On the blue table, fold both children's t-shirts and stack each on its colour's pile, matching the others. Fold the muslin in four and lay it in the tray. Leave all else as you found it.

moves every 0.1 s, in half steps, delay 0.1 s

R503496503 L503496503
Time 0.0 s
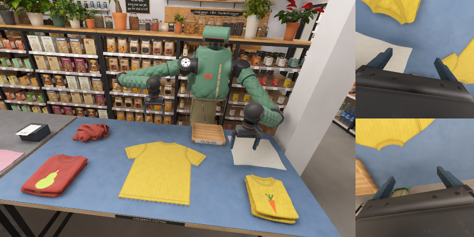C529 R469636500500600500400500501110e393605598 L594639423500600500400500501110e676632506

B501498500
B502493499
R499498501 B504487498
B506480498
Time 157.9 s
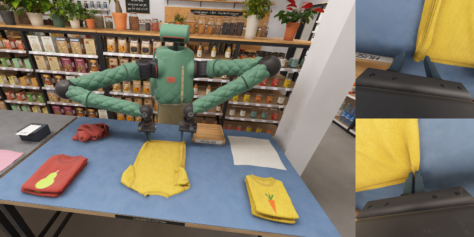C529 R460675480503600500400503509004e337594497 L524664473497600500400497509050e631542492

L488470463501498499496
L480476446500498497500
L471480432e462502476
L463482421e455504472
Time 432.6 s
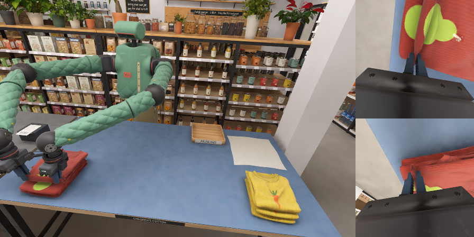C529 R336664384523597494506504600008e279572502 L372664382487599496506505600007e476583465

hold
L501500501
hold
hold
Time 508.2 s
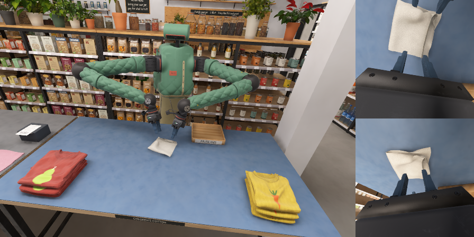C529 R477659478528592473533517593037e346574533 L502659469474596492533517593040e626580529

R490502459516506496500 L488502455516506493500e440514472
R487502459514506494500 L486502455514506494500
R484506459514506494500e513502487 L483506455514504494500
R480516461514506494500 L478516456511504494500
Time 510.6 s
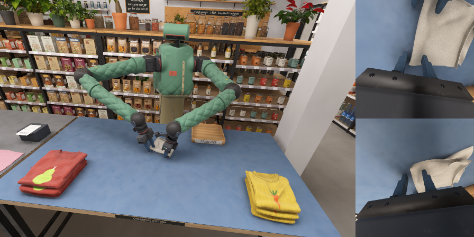C529 R469677459536593493541492591037e350582529 L494677449483597517541492591037e598593519

hold
R503498506500500500493 L503500503501500499494
R504498507500500500487 L504500507501500499488
R504498507
R504498507501500501493 L504500510500500500493
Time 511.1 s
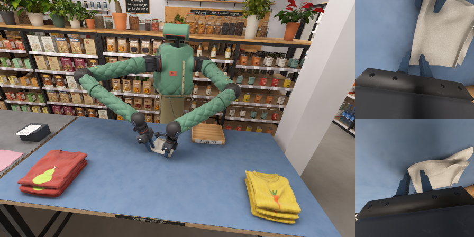C529 R469677460536593492541492591024e350582529 L494677449484597517541491591025e598593519

R504498510 L506500511
R503498508500500500495 L504498510500500500494
R504498507 L503498508
R504498507500500500493 L503498508500500500493
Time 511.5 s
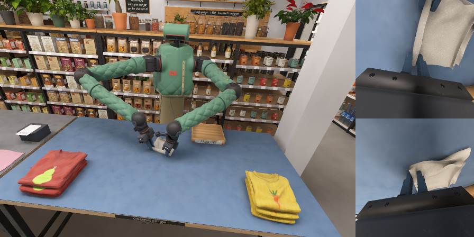C529 R470677461535593493541491591013e350582529 L494677450484597517541491591014e599593519

R504498510500500500493 L504498510500500500493
R506498511500500500495 L506498511500500500494
R504498510500500500495 L506498508500500500494
L503498506500500500494
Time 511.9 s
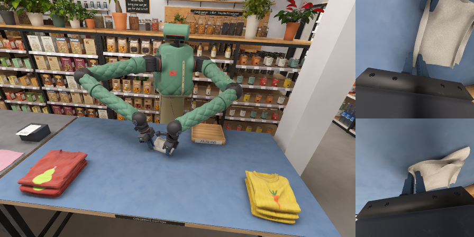C529 R470677463536593493541491591007e350582530 L495677452484597517541491591011e601593520

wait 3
L503498503
hold
hold
R501492504 L503492503
R501484504e508494491 L503484503
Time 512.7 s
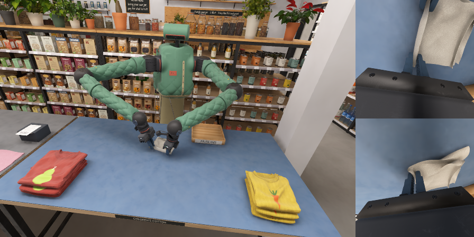C529 R470677463536593493541491591007e349582530 L495677452484597517541491591011e601593520

R501472504503500500500 L503472503501500499500
R503466506 L504462504e484490493
R503460506 L503458506503500500500e486484494
R503460508501500499500 L506460508
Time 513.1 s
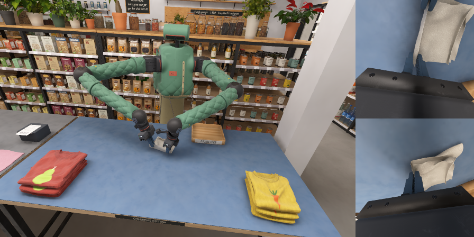C529 R471671464536593494541490591003e349579530 L495671453484597518541490591010e602589520

R504462510 L507462510501500499500
R507462510 L507462510
R509462511501500501500 L506460511
R509464514 L510464513
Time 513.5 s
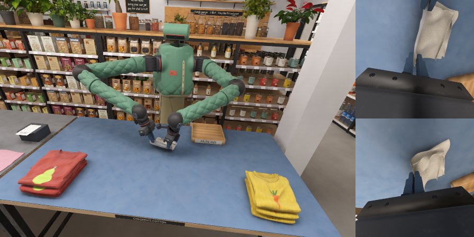C529 R472664465537593495541489591003e348576531 L496664454485597519541489591009e604585520

R509470511 L510470513503500500500
R506478508501500499500 L507478510
R503486506 Le487498496
R501494504
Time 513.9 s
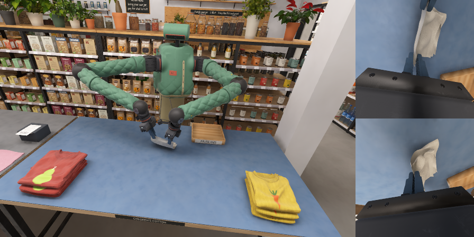C529 R473659467537593496541488590003e347575532 L498659456485597520541487590009e606583521

L501496501
hold
hold
hold
R503494503 L503494503
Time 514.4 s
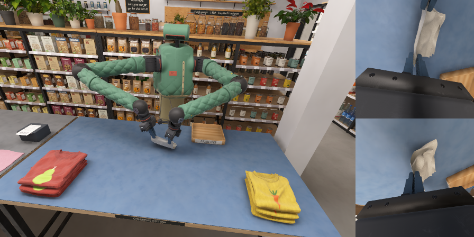C529 R473658467537593496541488590003e347575532 L498659456485597520541487590009e606582520

R501490501 L503490503
R500484503 L503486503
R501478504500498500500 L503480503499498499500
R504472504 L504472504
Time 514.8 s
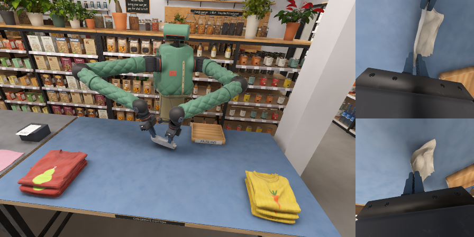C529 R473656467537593496541488591003e347575532 L498657456485597520541487590009e606581521

R504466504e508488491 L504466504e490502496
R506460506499498501500e507492493 L506460506e496490499
R509456506e508488491 L509454508500498500500e500484497
R510454507500498500500 L511452508e503486500
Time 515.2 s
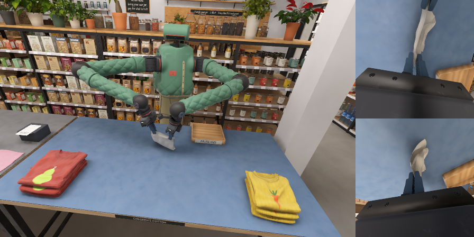C529 R474648467537593496539488591003e347571532 L499648457485597519539488591009e608576521

R513452510e508490491 L516454510500498500500e504486501
R514454511500498500500e511492489 L517456511500498500500e506486506
R516462513501496501500 L517462514500498500500e506488503
R518466513 L519466515500496500500
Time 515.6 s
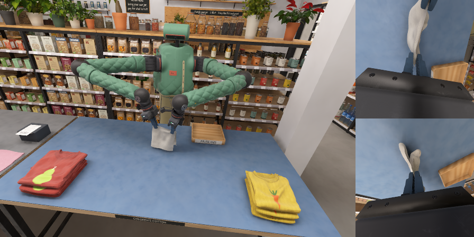C529 R477639469537593497538488592003e348568532 L502640459485597519538488592009e613571523

R521472513500496500500 L523472517500496500500
R526476517500496500500 L528476520500496500500
R530476521500496500500 L533476524501496501500
R534476525500496500500 L536476527501494501500
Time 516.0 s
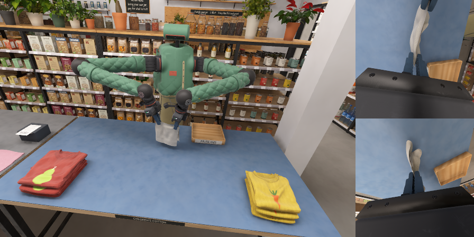C529 R481635472537593498535488593003e349566530 L506635462484597519535488593009e617569525

R537478525500494500500 L538478529500496500500
R540480528500494500500 L543480531500496500500e535494518
R541482529500496500500 L544482532500496500500e533490518
R543482531500496500500e531490474 L546482534500494500500
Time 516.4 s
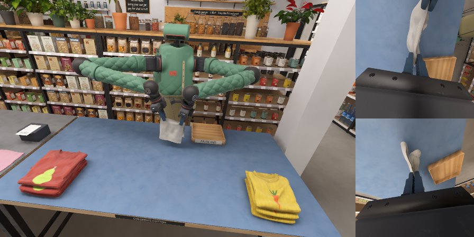C529 R489631477537593499532488594003e353565527 L515631468483597518532488594009e627567530

R544484532500496500500 L546484536
R545484531500496500500 L548484536500496500500
R547490532500494500500 L550488538501496499500
R545490531500494500500 L547488535501496499500
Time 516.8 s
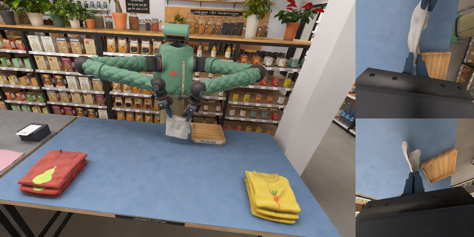C529 R499628483537593500529488595003e359562523 L525628476482597517529488595009e637565537

R544492532500496500500 L546490534500496500500
R543494531500496500500 L544494535500494500500
R541494529500496500500e538494473 L544496535e534502528
R540496528500496500500 L543496531500496500500e533502527
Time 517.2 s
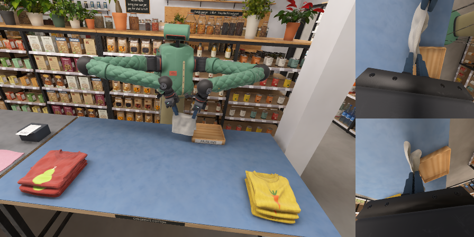C529 R509627490537593502526488596003e367560517 L535628484482597517525488596009e649564545

R541496529500496500500 L541496532500496500500e534506528
R541498529500496500500 L541498532500496500500e530506527
R540498528500496500500 L543498531500496500500
R538498529500496500500 L540498531
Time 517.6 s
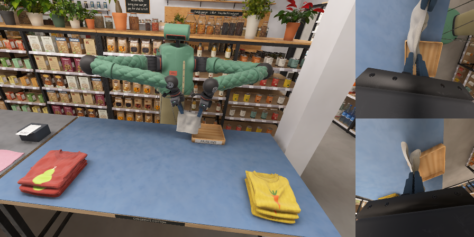C529 R517627495537593503523488597003e372559513 L543627489482597516523488597009e656564551

R540496531500496500500 L541498532500496500500
R538498529500496500500 L541498532
R540500528500496500500 L541498532500496500500
R538500527500496500500e545498477 L540500531501496499500e524504530
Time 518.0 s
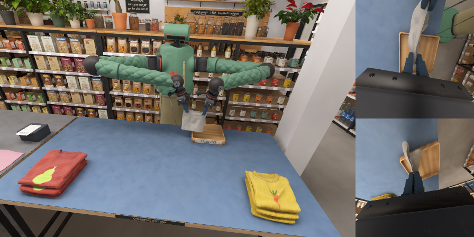C529 R525627501537593504520488597003e380558509 L552628496481597516520488597009e664565560

R538500529500496500500 L541500532501496499500e527502532
R537500528500496500500 L538500532500496500500e529508534
R538502529500496500500 L540502534e527510535
R538504529500496500500 L541504532500496500500
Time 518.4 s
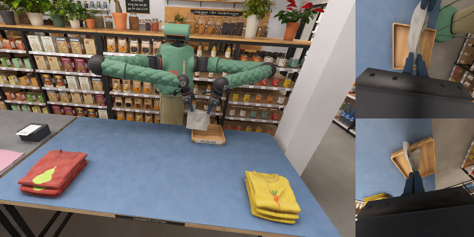C529 R535628507537593505517488598003e391556504 L562628503480597515517488598009e673565571

R537506531500496500500 L538504532
R537502528500496500500 L537502531500496500500
R534504528 L536504529
R531506525500498500500 L533506529501498499500
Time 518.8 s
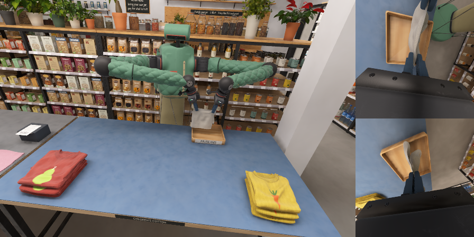C529 R544630514536593506514488598003e400557500 L571630510480597515514488598009e680567581

R526506522500496500500 L528504525501498499500
R523504520 L524504521499496499500e513500524
R520502517 L521504518e510498521
R516502515500498500500e525504491 L516502515e507506513
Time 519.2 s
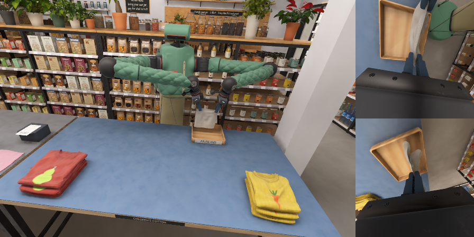C529 R549631517536593507513488598003e405558499 L576631514480597514512488599009e683568586

R511502511 L513500513
R507500507 L509498508
R501502507 L503502506
R499496504 L500498503501498499500
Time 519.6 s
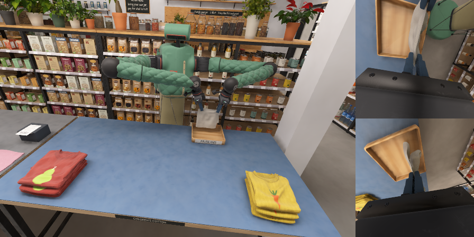C529 R552632519536593507512488599003e410557497 L579632516480597514512488599009e685568590

hold
L497496503500500500500
hold
L499496501
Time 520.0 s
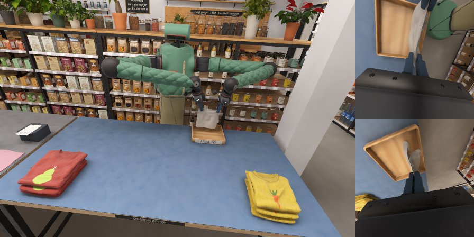C529 R552632519536593507512488599003e410557497 L579632516480597515512488599009e685568591

hold
hold
hold
hold
R499498504 L499498504
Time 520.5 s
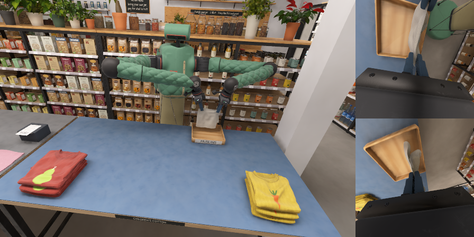C529 R552632519536593507512488599003e410557497 L579632516480597515512488599009e685568591

R500502508 L500500508
R502506513 L502504513
R502508516499498499500 L503510517
R502514518 L504514518
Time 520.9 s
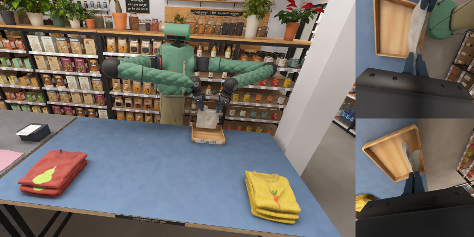C529 R553633521536593507512488599003e411558497 L579633518480597515512488599009e686569592

R504518518 L504518518
R503524514 L504522516500498500500
R500526508 L501526510
R499528501503498500500 L500528500501500499500
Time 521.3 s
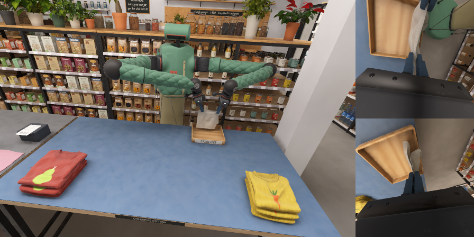C529 R554638524536593507511488599003e413561496 L581638521479597514511488599009e687572595

R497530494 L497528492504500499500
R496528487506500500500e500526497 L497528486504500499500e487508473
R496524482506500500500e501524499 L497524483504500499500
R496520479506500500500e499526499 L497520480504500499500
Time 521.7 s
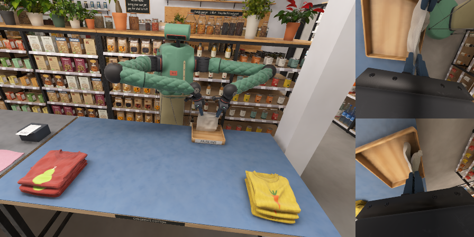C529 R554645521536593510511485598003e413566496 L580645519480596517511485598009e685573591

R494518477504500499500 L497518477506500500500
R494518475506500497500 L496518473506500500500
R494520475507500499500 L496518473506500500500
R494520475506500500500 L496518476506500497500
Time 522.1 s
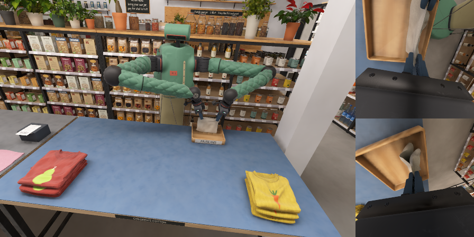C529 R553649517537592514510481598003e411570496 L580649514480596521511481598009e683575586

R496520479506500500500 L497520477506500497500
R497520477506500500500 L497522477504500499500
R497520477506500500500 L497520477504500499500
R496520479504500499500 L497520480506500500500
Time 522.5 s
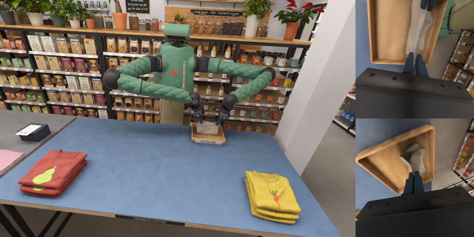C529 R553654511537591518510477597003e410575496 L580654509481595525511476597009e680577580

R496522479506500497500 L496522479507500499500
R496522479507500499500 L496522479506498497500
R496522479506500500500 L496520479504500499500e479508468
R496522479506500500500 L496522479504500499500
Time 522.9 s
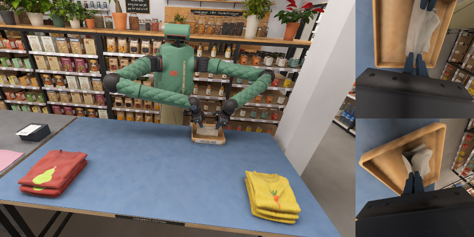C529 R552660506538590523510471595003e409581496 L579660503481593530510471595009e675580574

R496522479504500499500 L497522477504500499500
R496524479504500499500 L496522479504500499500
R496522482504500499500e513524498 L497522480504500499500
R497522483503500500500 L497522483504500499500
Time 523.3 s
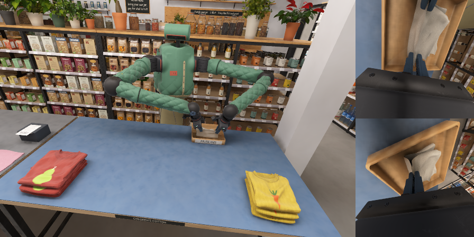C529 R552665501538589526510468594003e409585496 L579665499482593533510468594009e673581570

R497518486503500500500 L497520486503500500500
R497516489 L497514489
R496514493 L499512493
R497508497 L499508496
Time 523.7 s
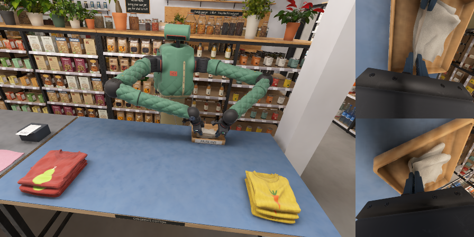C529 R552670497538588528510466594003e409588496 L579670495482592536510466593009e670584566

R497504497 L499504499
hold
L499498501
hold
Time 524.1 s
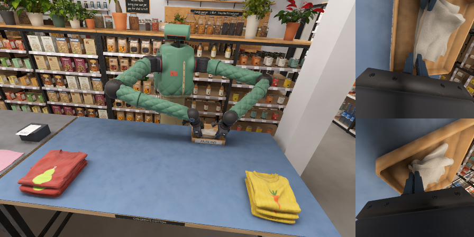C529 R552672497538588528510466594003e410589497 L579672494482592535510466593009e669585566

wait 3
L497496500
L494496500
L496496501e487500485
hold
hold
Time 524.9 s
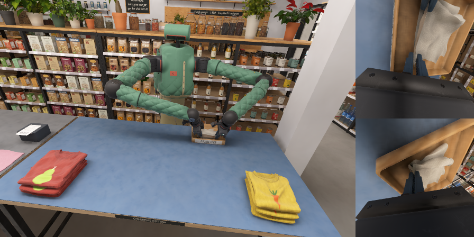C529 R552671497538588528510466594003e410589497 L578672494482592536510466593009e669584565

hold
R497496500497500500500 L499496499497500500500
R497494497494500500500 L497494497494500500500
R497492494490500501500 L497492494490500501500
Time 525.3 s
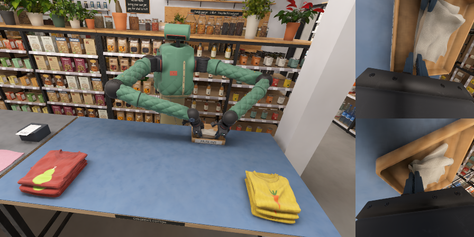C529 R552671496538588527510467594003e409588496 L578672494482592534510467594009e669584565

R497492492487500502500 L497492492486500503500
R497494492484500502500 L499492490484500502500
R497496494484500502500 L499494493484500502500
R497498494484500502500 L497496494484500502500
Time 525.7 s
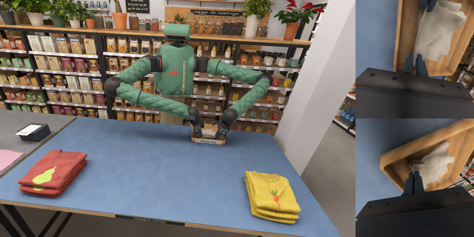C529 R551671494537591518510477597003e410584496 L578671492481595525511476597009e671584568

R499500493484500502500 L497500494484500502500
R499502496484500502500 L496502496484500502500
R497502497484500502500 L499504496486500500500
R497502497487500502500 L499504499489500500500
